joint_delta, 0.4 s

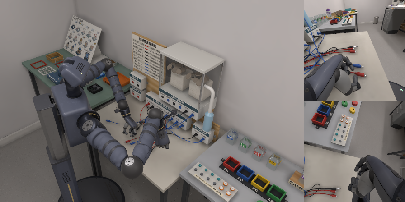R joints 119 81 -106 127 -90 97 -40, 411 -339 1059, 17 49 -85, 0 -87 -50, 9, tips 18 30 106, 18 64 108, 7 43 74, -10 40 66, -22 39 60. L joints 92 29 -135 114 -127 4 -117, 346 -7 835, -41 -28 -87, -56 83 0, 7, tips 18 -31 105, 18 -63 106, 6 -43 73, -10 -40 66, -21 -39 59. Torso joints 701. Base. Camera -142 -1209 2133, 39 69 -61, 88 -48 1

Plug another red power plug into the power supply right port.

R500499500499501500500501t500501500i500500500m500500500r500500500l501501500 L559336378409385329613501t500501501i500499501m500500501r501500500l500501500 B500500500
